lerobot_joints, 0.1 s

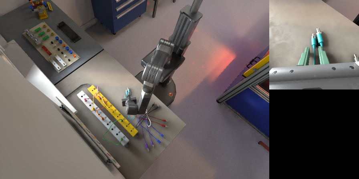R joints -23 66 89 -25 67 -14, 458 10 16, -40 -58 -70, -82 57 0, 24. Torso joints 507. Base. Camera 808 355 1302, -31 -25 -92, -71 71 5
{"j1.pos": -22.7, "j2.pos": 65.6, "j3.pos": 89.3, "j4.pos": -24.5, "j5.pos": 67.2, "j6.pos": -14.4, "grip.pos": 22, "t1.pos": 506.8, "forward.pos": 0.0, "left.pos": 0.0, "turn_left.pos": 0.0}

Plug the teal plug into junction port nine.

{"j1.pos": -21.8, "j2.pos": 65.0, "j3.pos": 91.4, "j4.pos": -25.5, "j5.pos": 65.6, "j6.pos": -14.0, "grip.pos": 22, "t1.pos": 506.8, "forward.pos": -0.1, "left.pos": 0.1, "turn_left.pos": 0.0}
